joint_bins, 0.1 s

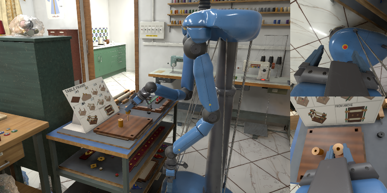R joints -41 -3 116 -31 -81 42, 481 -14 902, 70 -6 -71, -8 -100 0, 29. L joints 1 -23 69 0 -46 -1, 176 216 513, 0 0 -100, 0 -100 0, 94. Torso joints 667. Base. Camera 154 1357 1436, 14 -94 -30, -99 -15 0

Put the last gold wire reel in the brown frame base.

128 128 127 128 128 128 0 128 128 128 128 128 128 255 128 128 128 128
